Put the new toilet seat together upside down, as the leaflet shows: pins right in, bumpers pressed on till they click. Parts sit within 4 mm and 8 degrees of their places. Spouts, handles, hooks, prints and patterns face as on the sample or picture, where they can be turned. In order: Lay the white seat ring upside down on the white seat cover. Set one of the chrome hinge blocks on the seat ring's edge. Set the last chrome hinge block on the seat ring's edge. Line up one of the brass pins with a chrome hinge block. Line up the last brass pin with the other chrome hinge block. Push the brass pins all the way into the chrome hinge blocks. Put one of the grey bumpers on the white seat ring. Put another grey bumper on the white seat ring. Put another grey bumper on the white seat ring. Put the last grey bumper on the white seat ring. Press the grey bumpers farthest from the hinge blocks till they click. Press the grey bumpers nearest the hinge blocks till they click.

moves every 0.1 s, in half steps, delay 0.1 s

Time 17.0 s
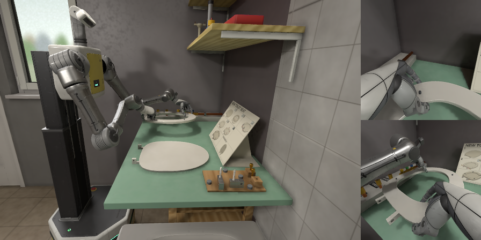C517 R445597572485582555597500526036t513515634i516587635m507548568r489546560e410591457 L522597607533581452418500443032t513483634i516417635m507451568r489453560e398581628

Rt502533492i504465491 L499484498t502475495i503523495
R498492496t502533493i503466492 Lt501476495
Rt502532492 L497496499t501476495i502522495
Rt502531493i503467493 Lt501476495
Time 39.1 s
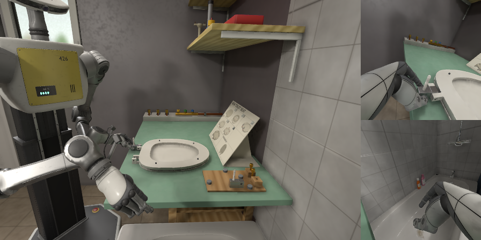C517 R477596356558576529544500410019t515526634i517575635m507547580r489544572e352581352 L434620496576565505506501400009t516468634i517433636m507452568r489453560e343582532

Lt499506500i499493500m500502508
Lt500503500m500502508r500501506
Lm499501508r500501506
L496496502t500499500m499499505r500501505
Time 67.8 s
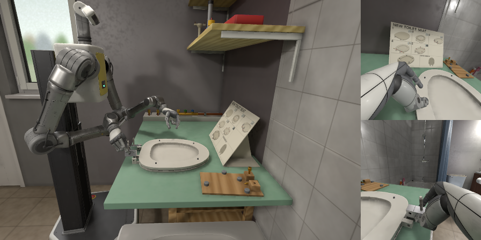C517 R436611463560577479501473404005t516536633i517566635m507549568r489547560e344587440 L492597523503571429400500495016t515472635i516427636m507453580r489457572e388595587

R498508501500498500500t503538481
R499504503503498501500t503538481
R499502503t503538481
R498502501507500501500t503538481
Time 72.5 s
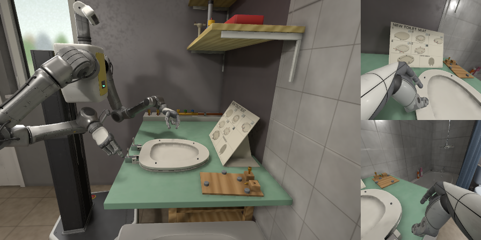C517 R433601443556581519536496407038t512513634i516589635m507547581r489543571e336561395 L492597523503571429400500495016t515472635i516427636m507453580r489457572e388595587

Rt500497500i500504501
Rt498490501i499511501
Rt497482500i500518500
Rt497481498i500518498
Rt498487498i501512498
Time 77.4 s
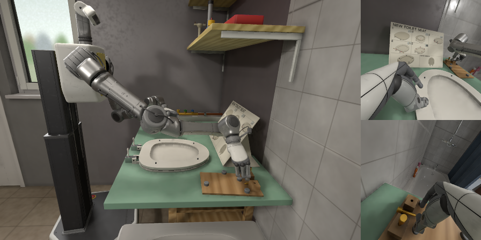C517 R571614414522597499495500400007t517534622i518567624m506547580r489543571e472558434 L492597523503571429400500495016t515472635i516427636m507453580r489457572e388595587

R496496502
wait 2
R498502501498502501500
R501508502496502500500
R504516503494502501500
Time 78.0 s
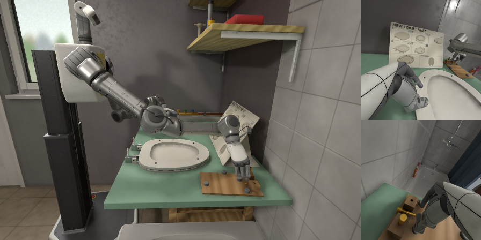C517 R571614414522598499495500400007t517534622i518567624m506547580r489543571e472558434 L492597523503571429400500495016t515472635i516427636m507453580r489457572e388595587

R504524500494504501500
R504524500495502498500
R502520499
R499514498
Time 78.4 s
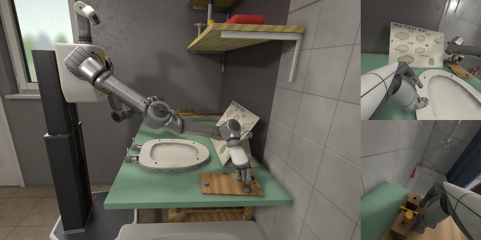C517 R573619414522597495493496400007t517534622i518567624m506547580r489543571e476554441 L492597523503571429400500495016t515472635i516427636m507453580r489457572e388595586

R497510499
R496506502
hold
R496498500
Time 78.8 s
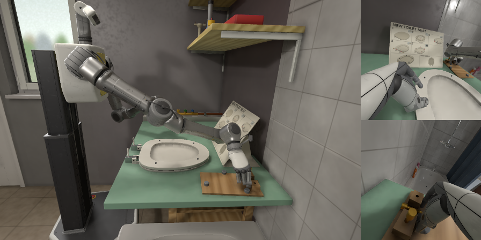C517 R574622414522597494493496400007t517534622i518568624m506547580r489543571e477552445 L492597523503571429400500495016t515472635i516427636m507453580r489457572e388595586

R496498500t500501500i500498500
Rt501505500i501495500
hold
Ri501495500
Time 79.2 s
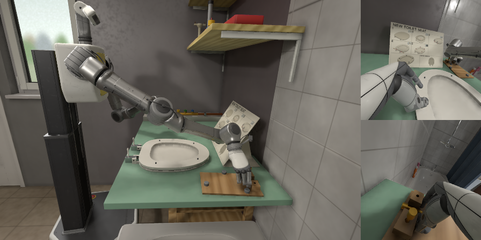C517 R574623414522597494493496400005t517535622i518566624m506547580r489543571e478552446 L492597523503571429400500495016t515472635i516427636m507453580r489457572e388595587

Rt501504500i501495500
Rt501504500i500495500
Rt501504500i500494499
Rt501504500i500494499
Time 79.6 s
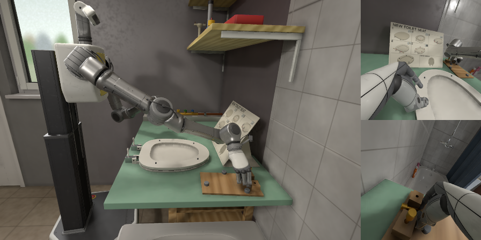C517 R574622414522597494493495400000t518541622i519563624m506546580r489543571e478552446 L492597523503571429400500495016t515472635i516427636m507453580r489457572e388595587

Rt500501500i500498499
Rt500503499i501495498m500501498r500500498
Rt500504498i501494497m501500496r500500497
Rt500505498r500500497
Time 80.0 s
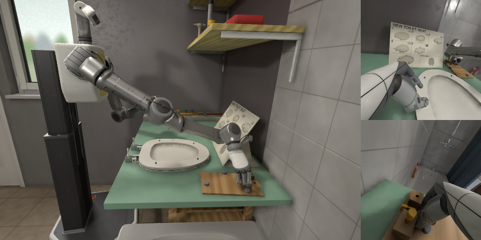C517 R574622414522597494493495400000t518542622i519562624m506547580r489543571e478552446 L492597523503571429400500495016t515472635i516427636m507453580r489457572e388595587

Rt500505498m500500497r500500497
Rt500504499m500500497r500500497
Rm500500497r500500497
Rm500500497r500500497
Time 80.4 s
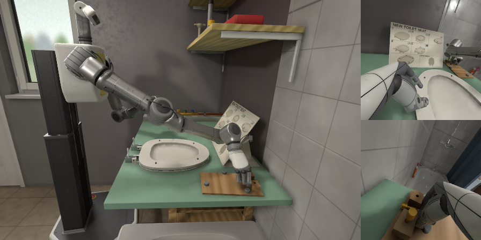C517 R574623414522597494493496400000t518543622i519561624m507547575r489543567e478552446 L492597523503571429400500495016t515472635i516427636m507453580r489457572e388595587

hold
Rt500504498m500501497r500501498
hold
hold
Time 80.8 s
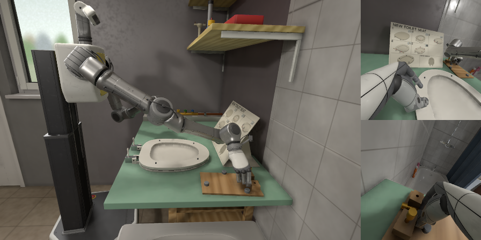C517 R574623414522597494493496400000t518543622i519561624m507547571r489544563e478552446 L492597523503571429400500495016t515472635i516427636m507453580r489457572e388595587

Rt500504499r500501499
R494494501
R494490501
R494488501
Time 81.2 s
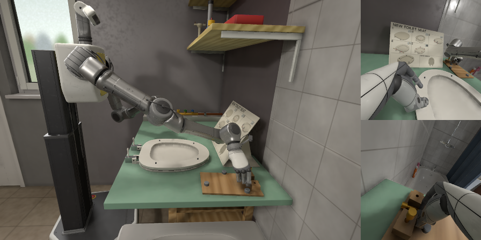C517 R574622414522597494493496400000t518543622i519560624m507548570r489545562e478552445 L492597523503571429400500495016t515472635i516427636m507453580r489457572e388595587

R492486502
R490486503t500504498i501497499
R490488503t500503499i500498500m500500501r500500501
R492490502t500503499m500500502r500500502
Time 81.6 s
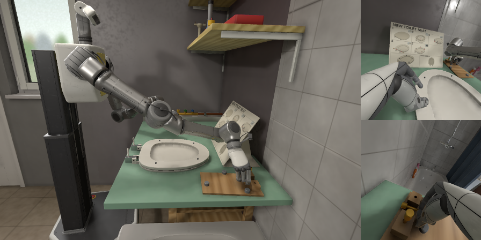C517 R573620414522597494493495400000t518543622i519560624m507548570r489545562e476554442 L492597523503571429400500495016t515472635i516427636m507453580r489457572e388595587

Rt500503499
R496494500t500504499i501497499m500500502
hold
hold
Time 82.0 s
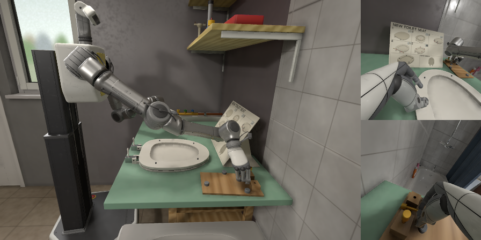C517 R573620414522597494493496400000t518543623i519560624m507547572r489545564e475555441 L492597523503571429400500495016t515472635i516427636m507453580r489457572e388595587

hold
hold
R494494501
R492494502
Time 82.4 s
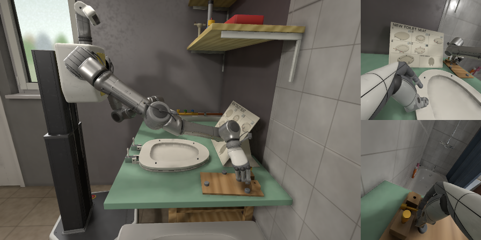C517 R572620414522597494493496400000t518543623i520560625m507547573r489545564e475555441 L492597523503571429400500495016t515472635i516427636m507453580r489457572e388595587

R488492502
R482490500
R478490500
R476492501
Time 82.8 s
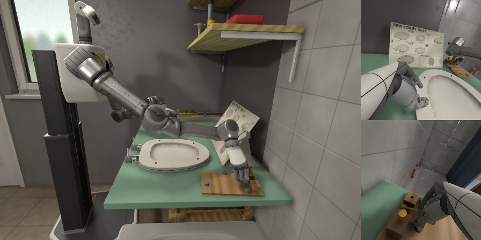C517 R570618414522597494493495400000t518543623i520560625m507547573r489545564e473558438 L492597523503571429400500495016t515472635i516427636m507453580r489457572e388595587

R471496501
R469496501
R469496501
R469496501
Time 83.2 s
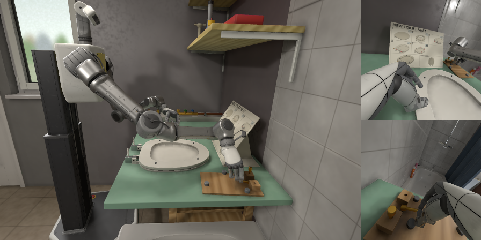C517 R565618414522597494493496400000t518543623i520560625m507547573r489545564e468563433 L492597523503571429400500495016t515472635i516427636m507453580r489457572e388595587

R467496501
R470496502
R476496501
R482496500
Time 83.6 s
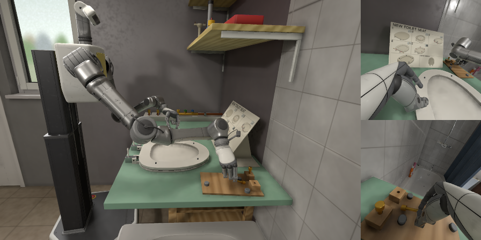C517 R559618415522597494493496400000t518543623i520560625m507547573r489545564e462568429 L492597523503571429400500495016t515472635i516427636m507453580r489457572e388595587

hold
hold
hold
R492500502
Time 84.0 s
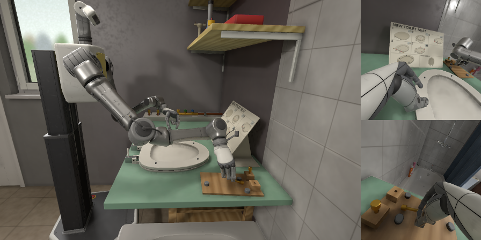C517 R557617414522597494493496400000t518543623i520560625m507547573r489545564e460569428 L492597523503571429400500495016t515472635i516427636m507453580r489457572e388595587

R488502502
R479504502
R474506502
R469508501501502502500e483512489
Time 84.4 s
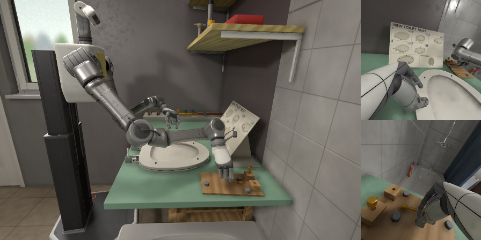C517 R554618415522597494493496400000t518543623i520560625m507547573r489545564e458571427 L492597523503571429400500495016t515472635i516427636m507453580r489457572e388595587

R470508502e485510488
R471506501
R474506502498500501500
R478506500
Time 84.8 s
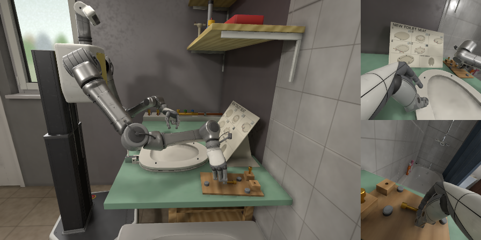C517 R549620415522597494492496400000t518543623i520560625m507547573r489545564e454574424 L492597523503571429400500495016t515472635i516427636m507453580r489457572e388596587

R480506501
R485504501
R490502503t500503499i500498499r500500501
R494500501t500501500i500499500
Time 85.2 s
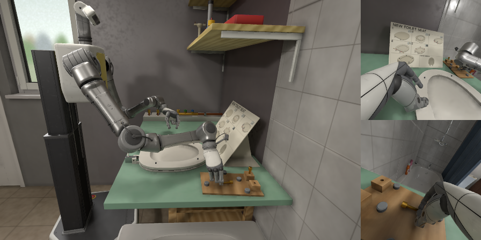C517 R545622415521597494493495400000t518544623i520560624m507547573r489545564e451576423 L492597523503571429400500495016t515472635i516427636m507453580r489457572e388596587

R496498502t500499500i500501500r500500499
Rr500500499
R498498501t500498500i500502500
R498496501
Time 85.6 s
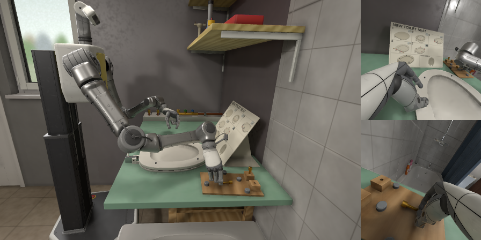C517 R545622415521598494493495400000t518543623i520561624m507547573r489545564e450576423 L492597523503571429400500495016t515472635i516427636m507453580r489457572e388596587

Rt500497500i500503500
Rt499493500i499506500m500500503r500499503
Rt499491500i499508500m500500505r500499505
Rt498489499i498509499m500500505r500499505
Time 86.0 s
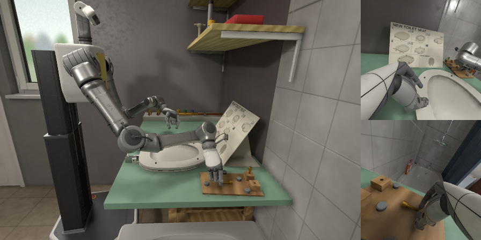C517 R545622415521598494493495400003t518538623i519566624m507547574r489545566e450576423 L492597523503571429400500495016t515472635i516427636m507453580r489457572e388596587

R498496501m500500504r500499504
Rt499496500
hold
Rr500500501
R503496501500498500500m499500501
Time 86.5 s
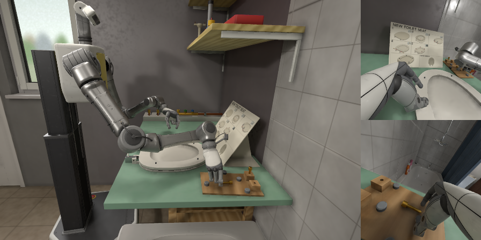C517 R545622415521598494493495400015t516529622i517573623m507547579r489543571e450576423 L492597523503571429400500495016t515472635i516427636m507453580r489457572e388596587

R511496499i500499500
R522498500501496497500
R530498500501494497500
R532496501500494500500
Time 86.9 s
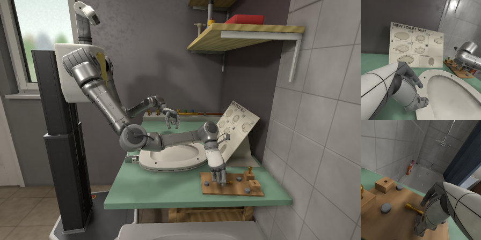C517 R549622415522597495495496400015t516529622i518573624m506547580r489543571e452575423 L492597523503571429400500495016t515472635i516427636m507453580r489457572e388596587

R534494500500494500500
R528498501
R518500500501498497500t500502500i500498500
R510500502t501505500i501495500
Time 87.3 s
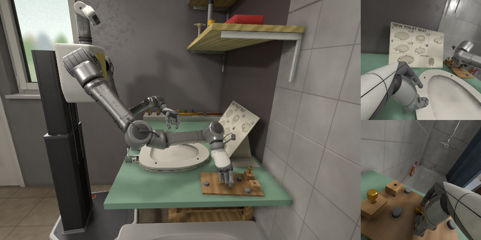C517 R555622415522598495498496400015t516529622i518573624m506547580r489543571e457572426 L492597523503571429400500495016t515472635i516427636m507453580r489457572e388596587

R503500501t501505500
Rt501505500i501495500
Rt501505500i500495500
Rt501505500i500495500
